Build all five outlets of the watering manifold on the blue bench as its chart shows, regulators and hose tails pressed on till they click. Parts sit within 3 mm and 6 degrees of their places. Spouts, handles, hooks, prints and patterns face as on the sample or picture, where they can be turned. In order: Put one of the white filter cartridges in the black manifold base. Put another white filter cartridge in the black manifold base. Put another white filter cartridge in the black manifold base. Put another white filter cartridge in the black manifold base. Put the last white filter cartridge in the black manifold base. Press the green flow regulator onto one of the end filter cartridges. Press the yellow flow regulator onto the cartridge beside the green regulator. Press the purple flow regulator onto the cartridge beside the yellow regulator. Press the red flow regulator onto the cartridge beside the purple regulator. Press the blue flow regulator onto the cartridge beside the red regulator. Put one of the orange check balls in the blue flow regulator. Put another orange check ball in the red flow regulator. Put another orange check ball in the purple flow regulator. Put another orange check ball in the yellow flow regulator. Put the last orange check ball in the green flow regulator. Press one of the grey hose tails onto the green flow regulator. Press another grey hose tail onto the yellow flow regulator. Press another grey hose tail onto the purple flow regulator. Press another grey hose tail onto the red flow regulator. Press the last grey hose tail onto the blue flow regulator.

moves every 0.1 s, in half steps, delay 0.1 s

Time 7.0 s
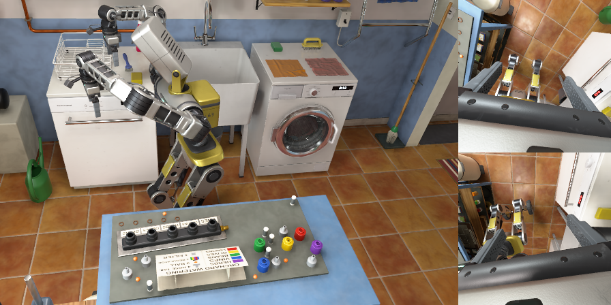C540 R379726670500600500457500590110e421692722 L376740589500600500457500590110e429697543

B532500499
B524500500
B515500500
B506500500
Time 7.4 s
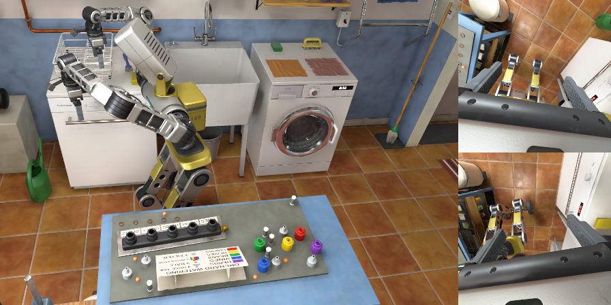C540 R368726664500600500457500590110e411692717 L364740583500600500457500590110e419697538

B501500505
B500500517
B500500530
L499500496 B500500542
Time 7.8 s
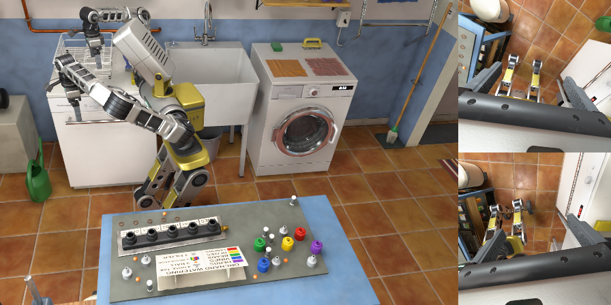C540 R366726661500600500454500589110e406692715 L365740580500600500454500589110e423697536

R500500498 B500500552
B500500561
R500500498 L500500498 B500500568
R500500498 B500500573
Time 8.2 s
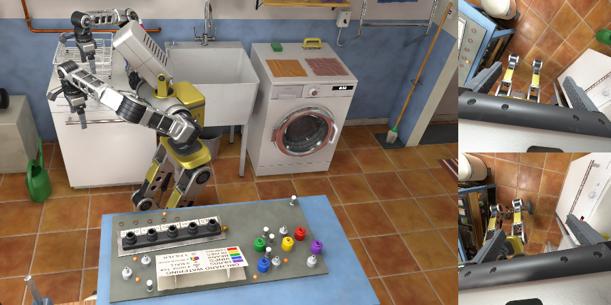C540 R360726645500600500440500580110e390692704 L373739565500600500440500580110e439697531

B500500575
B500500575
B500500573
B500500569
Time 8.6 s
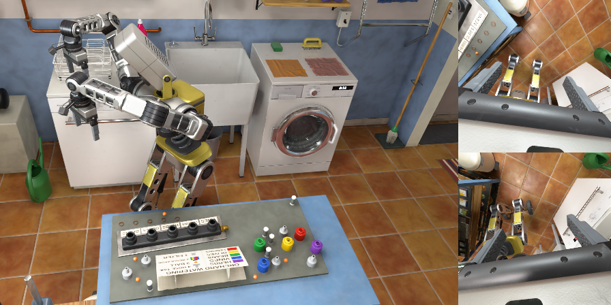C540 R357726622500600500423500564110e373692686 L388739547500600500423500564110e459697529

B500500563
B500500554
B500500544
B500500532
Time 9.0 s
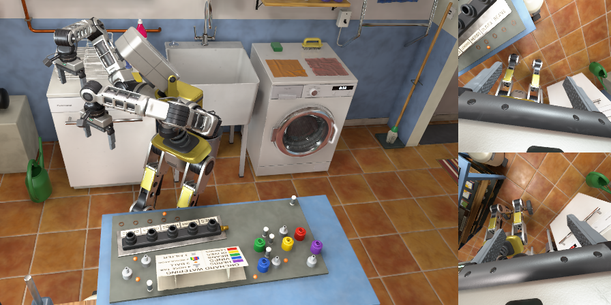C540 R359726604500600500413500549110e363692671 L402739536500600500413500549110e474697530

R500500502 L498500502 B500500519
B500500507
R498500502
hold
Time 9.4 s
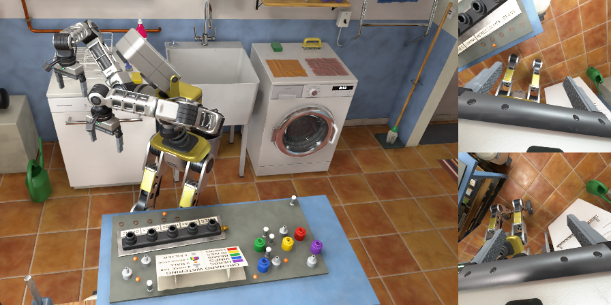C540 R359726599500600500411500545110e361692668 L406739533500600500411500545110e477697531

hold
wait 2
L502500498
L505500491502500502500
L510500484503498504500
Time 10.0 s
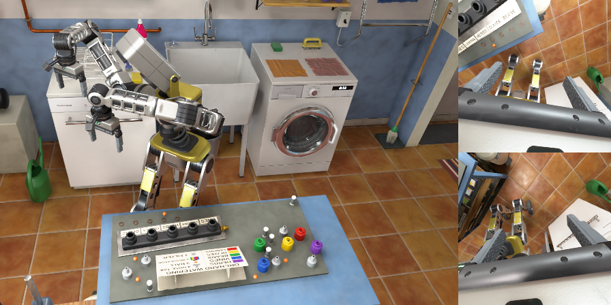C540 R359726599500600500411500545110e361692668 L406739533500600500411500545110e478697531

L515500476505498503500
L520502469505498505500
L524504460507496507500e534522471
L531506453507496509500e542528468
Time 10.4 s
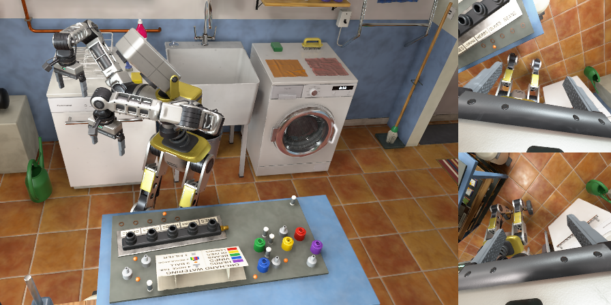C540 R359726599500600500411500545110e361692668 L410740527496600504410495543110e484700526

L538510446507494509500e550530466
L546512443509494509500e556532467
L553516437510492511500e562536469
L561522432508490511500e571542471
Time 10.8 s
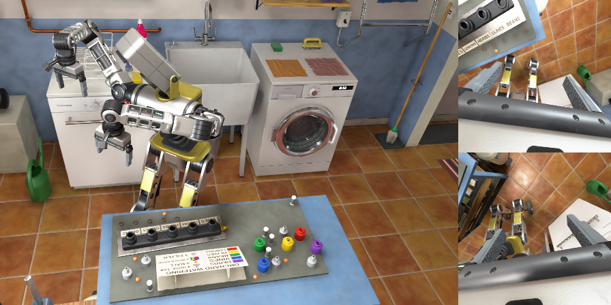C540 R359726599500600500411500545110e361692668 L419742515489599510409486539110e496707519

L570528429508488511500e575548475
L580534429508488511500e582550482
L589540430508486511500e587554489
L597544435505484509500e588558495
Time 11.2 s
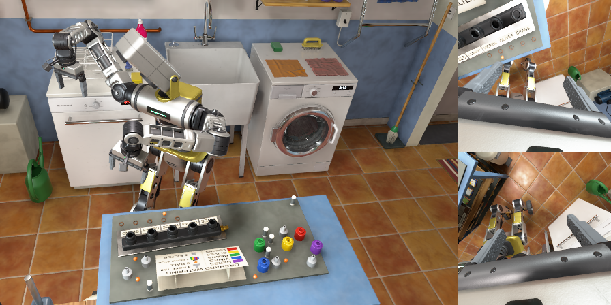C540 R359726599500600500411500545110e361692668 L435748500479597514408476529110e514718515

L606550438505482507500e592560505
L613554445503482506500e593554516
L622558451503480504500e593552527
L630558460502478502500e593548539
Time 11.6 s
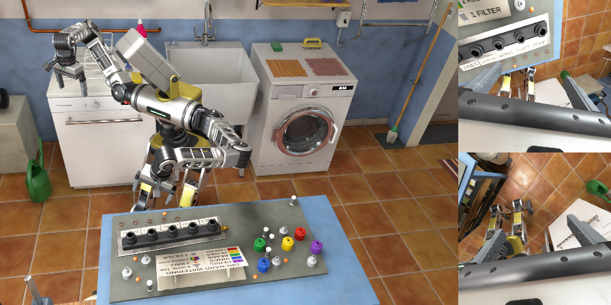C540 R359726599500600500411500545110e361692668 L458760487471595514406469516110e534730518

L635560470500478500500e590546547
L637560482500480498500e587542558
L639556494499478496500e580532563
L640552503499478492500e575528570
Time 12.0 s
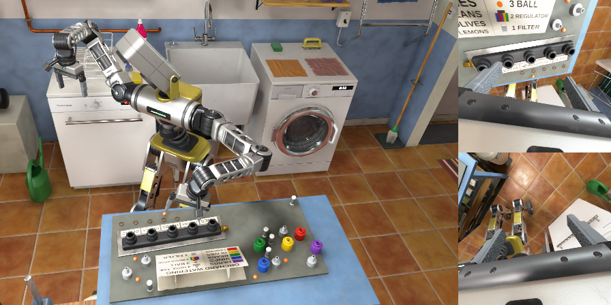C540 R359726599500600500411500545110e361692668 L488773481469595510405469500110e553739530

L640546514499480490500
L637540522498480488500
L630534529498480486500
L623526536500482486500
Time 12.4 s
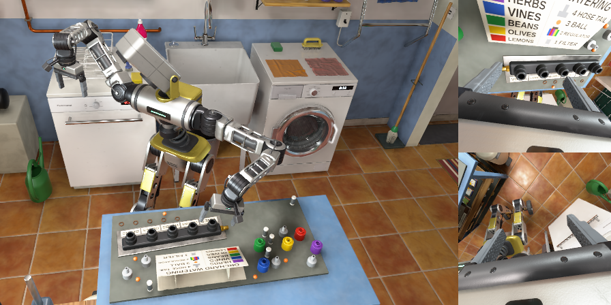C540 R359726599500600500411500545110e361692668 L518782484475597504404476485110e567743547

L617520541500484486500e534496576
Re498498500 L607514543500484484500e529488573
L598508544500486484500e522486569
L587504544500488484500e518486564
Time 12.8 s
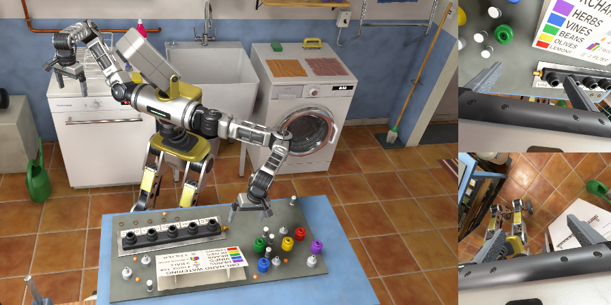C540 R359726599500600500411500545110e361692668 L543786493486599501405486473110e574741563

L575500541500490486500e512484555
L564498537500492488500e509486549
L553496533501494490500e506488542
L543496528501494492500e502486530
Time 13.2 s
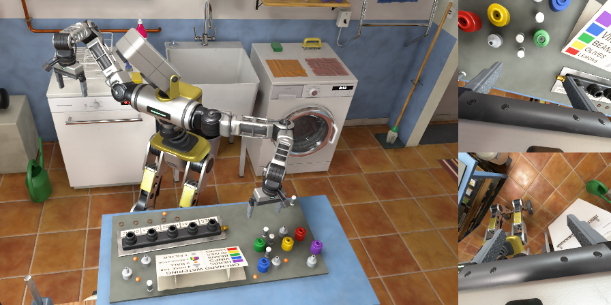C540 R359726599500600500411500545110e361692668 L559786502495600499406495467110e576738573

L532496522501494492500
L518498513
L509498507
L502500502
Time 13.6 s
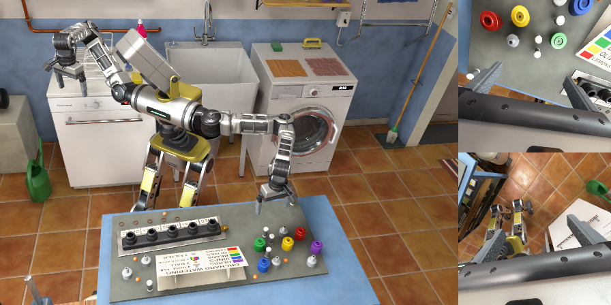C540 R359726599500600500411500545110e361692668 L565786506500600500407500464110e576736577

hold
hold
hold
L497524496500500500460
L493550495500500500460
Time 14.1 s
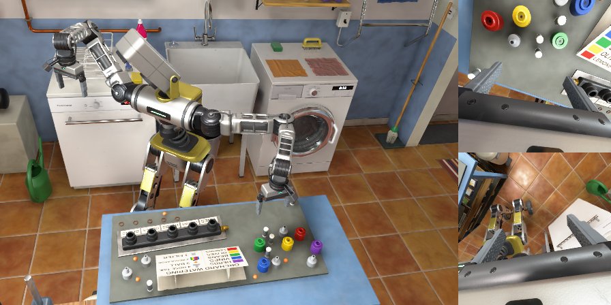C540 R359726599500600500411500545110e361692668 L565786506500600500407499464110e576736577

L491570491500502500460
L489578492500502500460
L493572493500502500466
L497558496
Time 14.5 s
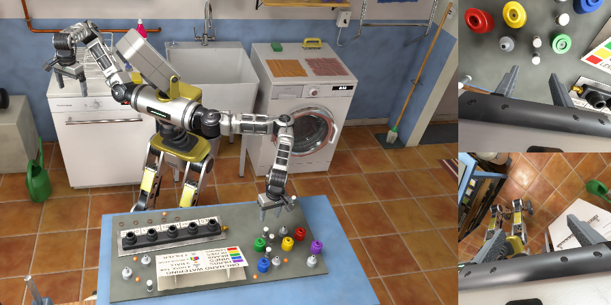C540 R359726599500600500411500545110e361692668 L563801504500600500407500465035e576736574

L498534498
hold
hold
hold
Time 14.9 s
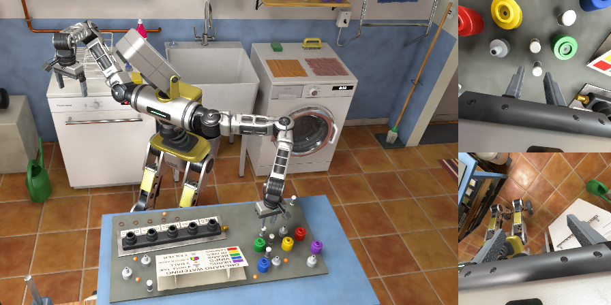C540 R359726599500600500411500545110e361692668 L562808504500600500406500465035e576736573

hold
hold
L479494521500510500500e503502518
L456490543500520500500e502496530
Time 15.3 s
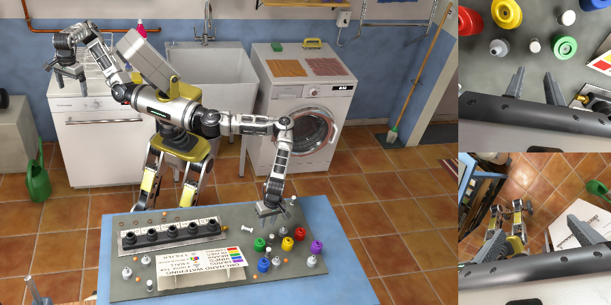C540 R359726599500600500411500545110e361692668 L562807504500600500406500466035e576737574

L449496548500524500500e503496534
L454504543500522500500
L474504526500514500500
L491504509
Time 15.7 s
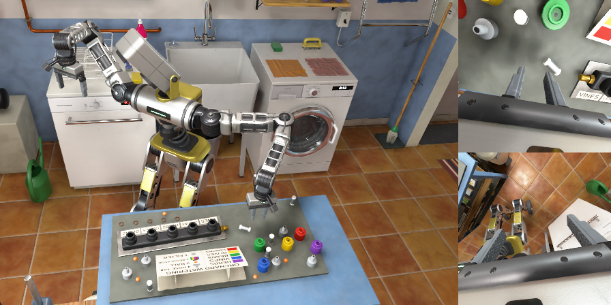C540 R359726599500600500411500545110e361692668 L552807514500600500402500481035e576736580

hold
hold
hold
hold
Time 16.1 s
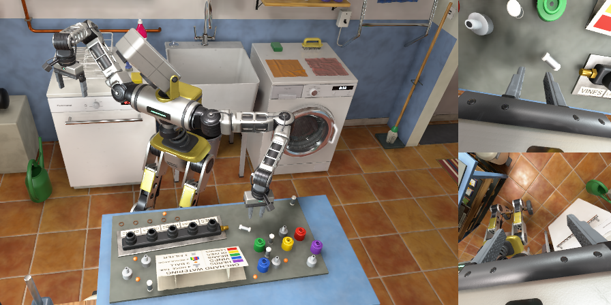C540 R359726599500600500411500545110e361692668 L551807514500600500402500482035e576736580

L473494496
L442488492
L418484490
L407486490
